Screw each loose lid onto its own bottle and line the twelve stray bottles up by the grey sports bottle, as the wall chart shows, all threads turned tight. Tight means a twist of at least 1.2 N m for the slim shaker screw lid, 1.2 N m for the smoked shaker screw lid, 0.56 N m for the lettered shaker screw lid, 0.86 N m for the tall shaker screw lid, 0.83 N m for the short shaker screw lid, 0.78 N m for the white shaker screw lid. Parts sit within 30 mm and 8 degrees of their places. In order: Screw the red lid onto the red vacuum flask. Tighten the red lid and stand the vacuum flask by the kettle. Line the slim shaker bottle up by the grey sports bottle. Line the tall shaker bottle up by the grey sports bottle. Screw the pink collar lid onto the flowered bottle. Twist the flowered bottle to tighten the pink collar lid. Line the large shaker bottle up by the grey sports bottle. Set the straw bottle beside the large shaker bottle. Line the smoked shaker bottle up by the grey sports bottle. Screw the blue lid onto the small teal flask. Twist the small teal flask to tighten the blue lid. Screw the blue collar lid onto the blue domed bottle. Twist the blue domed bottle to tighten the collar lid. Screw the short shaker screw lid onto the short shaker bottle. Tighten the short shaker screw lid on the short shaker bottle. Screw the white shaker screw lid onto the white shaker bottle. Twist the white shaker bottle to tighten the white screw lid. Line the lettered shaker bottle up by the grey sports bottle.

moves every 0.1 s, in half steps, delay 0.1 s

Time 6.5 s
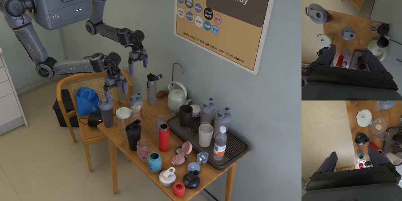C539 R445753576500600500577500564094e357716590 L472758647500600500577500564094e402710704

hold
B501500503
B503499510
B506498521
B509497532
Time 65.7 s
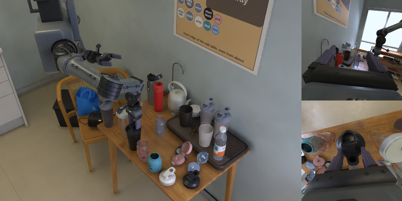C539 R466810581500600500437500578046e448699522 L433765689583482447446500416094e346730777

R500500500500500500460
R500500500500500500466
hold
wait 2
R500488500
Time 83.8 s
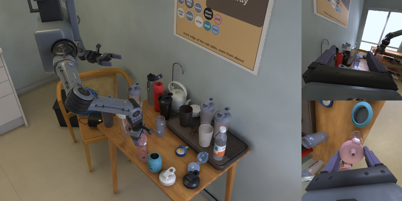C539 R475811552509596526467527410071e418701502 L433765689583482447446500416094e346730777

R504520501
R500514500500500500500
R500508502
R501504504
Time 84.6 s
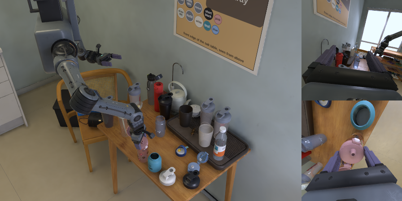C539 R477817554510596526467527410071e423702504 L433765689583482447446500416094e346730777

R501506506478500510500
R503506505473500511500
R503506505473500511500
R500506502478500508500
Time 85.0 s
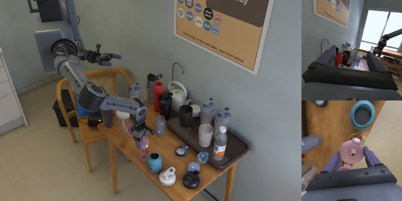C539 R477818555505599512466513407071e431702508 L433765689583482447446500416094e346730777

R500504498485500505500
hold
hold
R500500502500498500500
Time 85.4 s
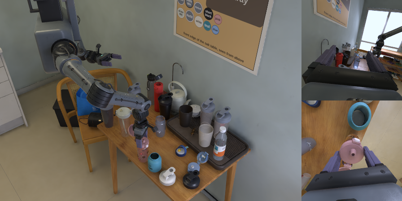C539 R477819555500600500465500406071e438703513 L433765689583482447446500416094e346730777

hold
R500502500500500500500
R498508498
R499514496
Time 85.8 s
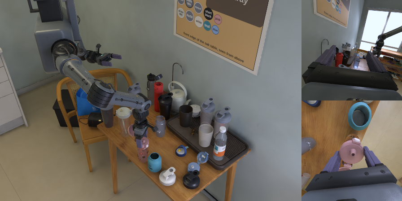C539 R477820555501600500466500406071e438703514 L433765689583482447446500416094e346730777

R498514498
R498518500500504500500
R498518500500520500500e496518499
R496518499500540500500
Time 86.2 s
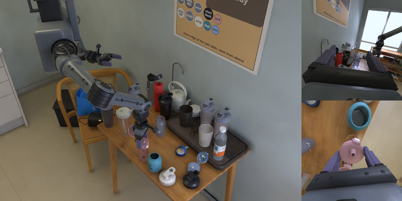C539 R478820555500600500465500406071e438703514 L433765689583482447446500416094e346730777

R496518499498564500500
R496518497500584502500
R495518497500592502500
R495518497500592502500
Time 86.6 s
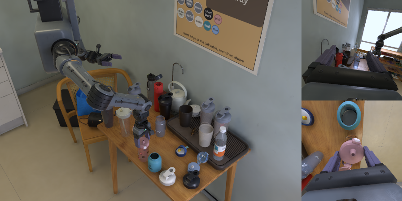C539 R478820555501600500422501438071e437706513 L433765689583482447446500416094e346730777

R495518497500592502500
R495518497500594502500e502508502
R495518497500594500500e502508502
R495518497500594500500e502508502
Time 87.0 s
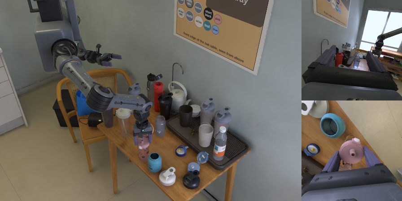C539 R479820556500600500400500502071e436707513 L433765689583482447446500416094e346730777

R493518496502592502500
R493518496502590502500
R490518498500574500500
R490518498500554500500
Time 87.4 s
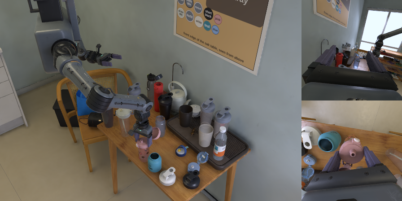C539 R479820555500600500419500558071e436708513 L433765689583482447446500416094e346730777

R491518496502530502500
hold
R490518498500502500500
hold
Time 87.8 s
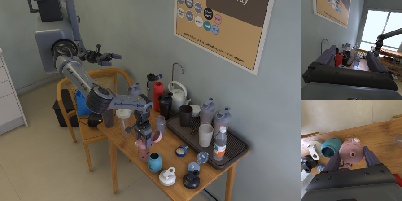C539 R479820555500600500436500576071e436709513 L433765689583482447446500416094e346730777

hold
R490508498
R490494498
R492468498
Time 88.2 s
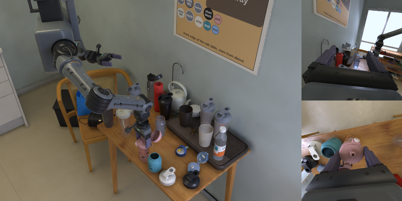C539 R478820555500600500436500577071e435709512 L433765689583482447446500416094e346730777

R502438500
R504418501500496500500
R499406506500494500500
R498400512500488500500
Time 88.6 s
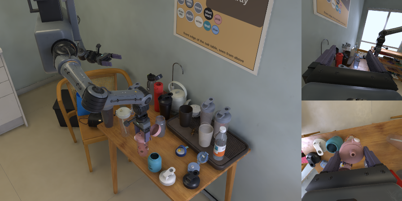C539 R478806555500600500434500575071e432705509 L433765689583482447446500416094e346730777

R499398516500480502500
R497400524500470502500e502468498
R496404530500460500500e508468502
R495418534500450500500e515458509 Le502500500
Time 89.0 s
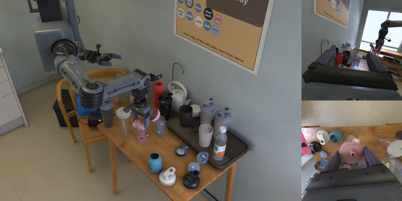C539 R477781560500600500419500559071e430697508 L433765689583482447446500416094e346730777

R495434534500446502500e518448512
R497436536500442500500e519442518
R494432550500426500500e524436525
R491428565500412500500e529424537
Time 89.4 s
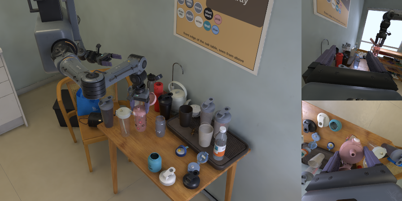C539 R476766569500600500401500514071e434684512 L433765689583482447446500416094e346730777

R491432576502408500500e531412549
R490438582502406500500e529408557
R489448587500406500500e532422564
R487458593500406500500e536442566
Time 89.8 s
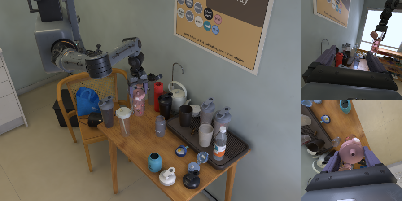C539 R473752587500600499416500445071e441665524 L433765689583482447446500416094e346730777

R487468597502406500500e537454571
R487476597502406500500e536458575 L502500498
R484482599502406500500e535466580 L509504494502504502500
R484488599502406500500e530468586 L519506486504508503500
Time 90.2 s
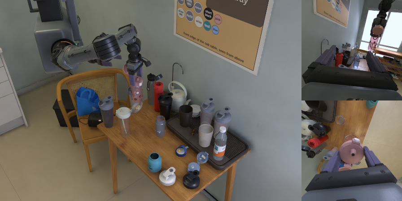C539 R470747606500600500466500406071e447658536 L433765689583482447446500416094e346730777

R484492599500408500500 L536512473505518505500
R482494598500406500500 L551518459507530507500
R486498591502406500500 L564522448510542510500
R488498579502406500500 L569524440510554510500
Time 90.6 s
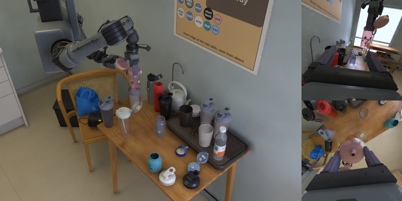C539 R465745630500600499545500411071e454651561 L444769680570490429429501430094e354732777

R493498556502406500500 L568522438507560505500
R496498532502406500500 L564518437502562502500
R500500512502406500500 L559514430494562501500
R502500502500406500500 L552508423490558500500
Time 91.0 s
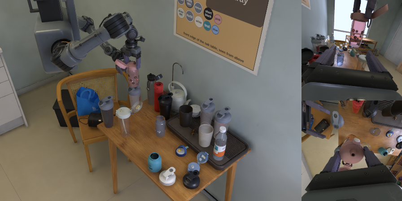C539 R464745639499600500593501463071e455648569 L458773666531491405405500469094e378741770

R502498498500406500500e489482506 L534498411488548498500
R500498498502406500500 L519488404488534498500
R500500498500408500500 L506486407492518498500
R502500500500408498500 L502486417
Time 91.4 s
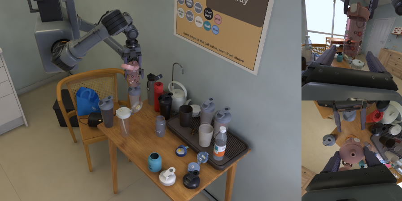C539 R464745638500600500594500533071e452645570 L464771646504482402400500496094e399747755

R502500502500418500500e488484508 L501490433
R500500500500432500500 L501490445
R500498500500452500500 L500492459
R500500500500470500500 L501496474
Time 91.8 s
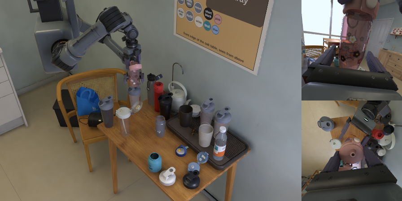C539 R464745639500600500565500576071e450642572 L464769633504482402400500496094e403750749

R500500500500486500500
L500500498
hold
hold
L500500500500500500460
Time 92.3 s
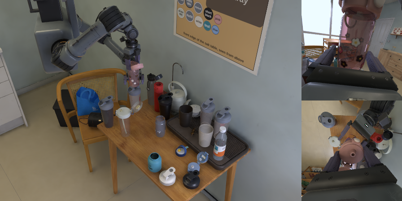C539 R464745639500600500560500580071e450642572 L464769631504482402400500496094e404750748

L500500502500500500460
L500500502500500500460
hold
L500500500500500500460
L500500498500500500460
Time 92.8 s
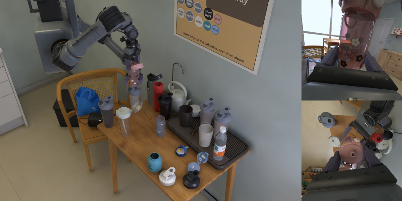C539 R464745639499600500560500580071e450642572 L464769632504482402400500496070e404750748

R502500500500504498500 L500500498500500500490
R502500500500520498500 L500500500500496500490
R502498500500540498500 L502500500500492500490
R500500500500566498500 L502500500500488500500
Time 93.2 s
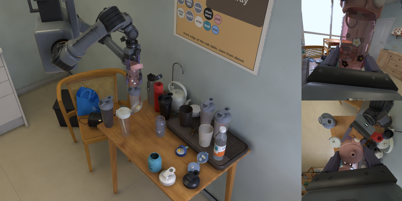C539 R464745639499600500569500573071e451643571 L465769632506482402400500494070e403750749

R500500500500586498500e507510493 L502500500500484500500
R500498500500594498500 L502500500500484500500
R500498500500596498500 L504498501500484500500
R500500502500596498500 L506500501500482500500
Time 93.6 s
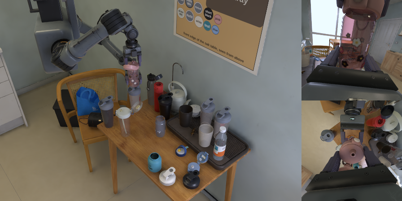C539 R464745639499600500597501526071e453645570 L465769632515482403401500485070e399752750

R498500502500596500500e507510497 L504500501500482500500
R498500502500596500500 L502500500500482500500
R500498502500596498500 L504498501500482500500
R500498502500596498500 L506498501500484500500
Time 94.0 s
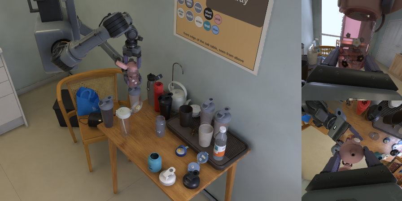C539 R464745639500600500589500454071e455648569 L466769632528482406404500472070e394755751

R500500502500594500500e509512498 L506500501500484500500
R500500502500594500500 L504500501500482500500
R500500502500596500500 L504500501502482500500
R500500502502596500500 L504500501502484500500
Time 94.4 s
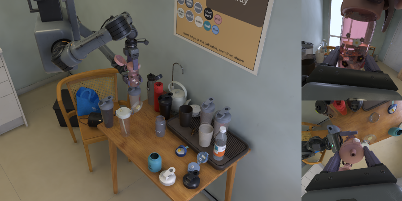C539 R464745639501600500536499407071e457652569 L467769632540482410409500459070e390757750

R502500502502596500500e507514497 L506498501500484500500
R502500502500596500500e495492503 L504498501500484500500
R500498502502596500500e493488505 L504498501500482500500
R500498502502596500500 L504498501500482498500
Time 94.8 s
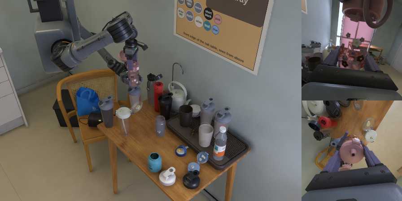C539 R464745639501600499456500410071e458653569 L468769633552483416415499447070e385761749

R502500502502590500500 L504498501500484498500
R502500502502574500500e500502500 L502500502500486498500
R502500502502556500500e489484502 L502500500500490498500
R502500502502530500500
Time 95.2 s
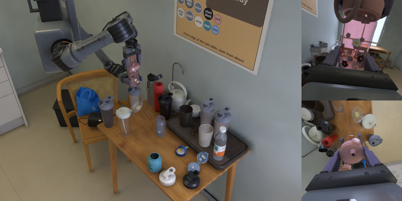C539 R464745639500600499413500451071e457652569 L469769633561483423421499438070e382763747

R502498502502512500500
hold
hold
L500500498500496500524
hold
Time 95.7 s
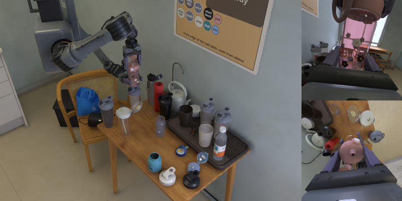C539 R464745639501600499409500458071e457652570 L469769633561483422421500438070e383763747

hold
hold
hold
hold
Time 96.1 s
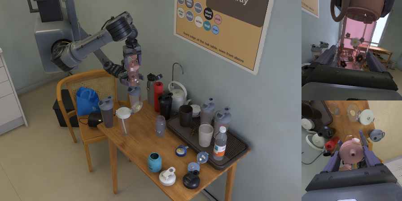C539 R464745640500600500408500460071e457652569 L469769633562483423422499437094e382763747

hold
hold
L494500509
R500500498 L486504520
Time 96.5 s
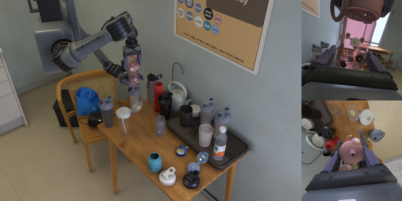C539 R464745640500600500408500460071e457652569 L468768634562483423422500437094e382763748

R507500493500502500500 L473508535
R518502483500506500500 L460512549
R535506468500510500500 L449514563500498500500e453470552
R550510455500514500500 L442516576500494500500e444462556
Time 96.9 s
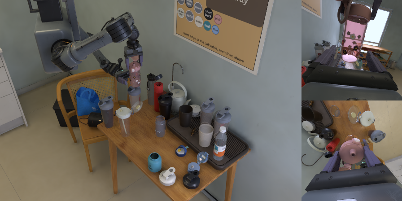C539 R467746637500600500407500463071e457653567 L461771642562483424422500437094e376761753

R563514441500522500500 L442510584502488500500
R571518433498528500500e498514461 L444502587502484500500
R575520431498532500500e499516465 L447492589500480500500
R574520435500532500500e500520467 L449482590500478498500
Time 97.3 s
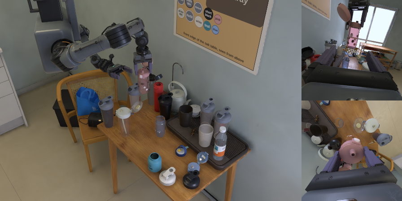C539 R482749624500600500402500480071e457656559 L448772661570484430429500429094e362751765

R570524437500534500500e502522472 L451478590500476498500
R568526438498534498500 L454478589498478498500
R565530442498534498500 L460480578498482498500
R562534445500534500500 L469482563498486498500
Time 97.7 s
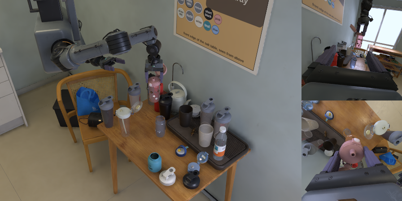C539 R499756609500600499400500509071e458663552 L436767682581484444443501418094e347735775

R558540444500534500500 L479486543
R557544448500534498500 L487492524498496500500
R555552452498534498500 L496498511
R550560453498534500500
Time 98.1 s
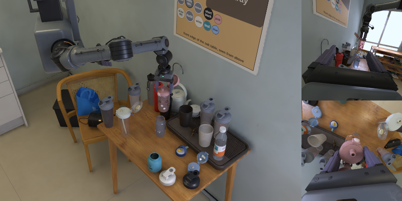C539 R512766597500600499406500535071e461671550 L433765689583483447446500416094e344729777

R545572460500534500500 L500500500
R537584467500534498500
R523594478500532498500
R510596490500528500500
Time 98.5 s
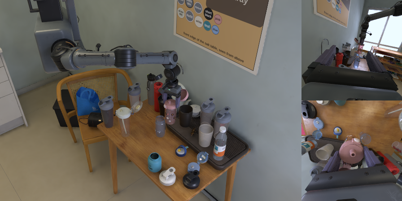C539 R520785589499600499419500558071e465684552 L433765689583483447447500415094e344729777

R504590499500524500500
R502576500500518498500
R500554498500512498500
R500530500500506500500
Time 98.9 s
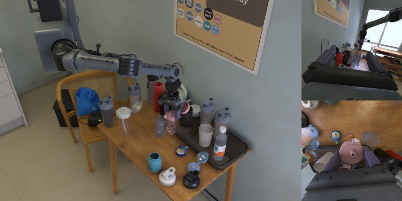C539 R520802589500600499428500569071e466695554 L433765689583483447447500415094e344730777

R500512502500502500500
hold
hold
hold
hold
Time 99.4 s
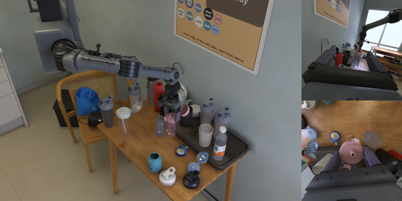C539 R520803589500600499428500570071e466696555 L433765689583483447447500416094e344730777

R502508500500502500500
R502520500
R500538502500504500500
R500550502500506500500
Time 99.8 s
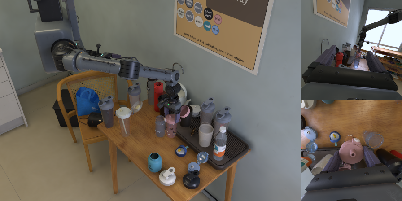C539 R520808589499600500430500571071e467699556 L433765689583483447447500415094e344730777

R500554500
R502548500
R500536500
R500526500
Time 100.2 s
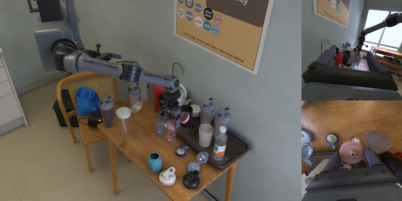C539 R520818589499600499431500572071e467705559 L433765689583483447447500415094e344730777

R500518500
R500512500
R500506498e498512498
hold
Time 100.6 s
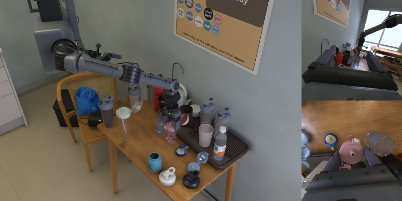C539 R521821590499600499431500572071e467709561 L433765689583483447447500415094e344730777

hold
hold
R500506500498500500513
hold
hold
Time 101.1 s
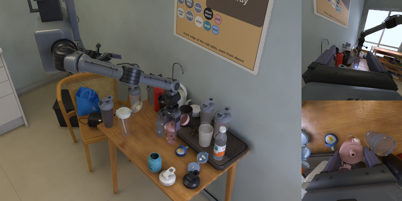C539 R521821590499600499431500572071e467709561 L433765689583483447447500415094e344730777

R498506498
hold
hold
R500498500
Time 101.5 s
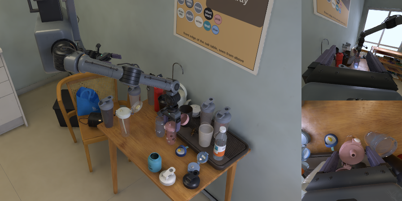C539 R520822589499600499431500572084e467710561 L433765689583483447447500415094e344730777

hold
hold
hold
hold
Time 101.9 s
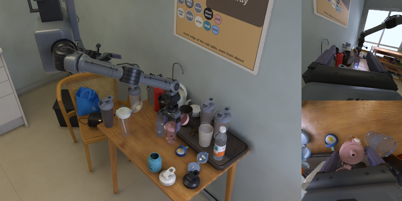C539 R520822589499600499431500572084e467710561 L433765689583483447447500416094e344730777

R500490500
R500480500
R500464500
R502450500
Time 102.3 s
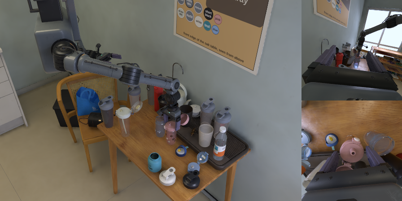C539 R520819589499600499431500572084e467708560 L433765689583483447447500416094e344730777

R504432499
R505418495502502500500
R510410490502506500500
R515408487500508500500e495446487
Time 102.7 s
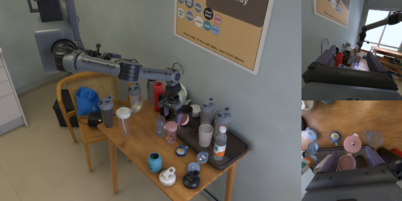C539 R522800588500600500432500574084e466697553 L433765689583483447446500416094e344730777

R519406487500508500500
R517408487500508500500
R515418487500508500500 L500500500
R512432490500506502500
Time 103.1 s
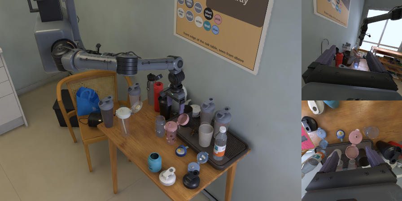C539 R526780585500600500437500578084e465687551 L433765689583483447447500416094e344730777

R509452494500504502500
R505472497500502500500
R502488498
hold
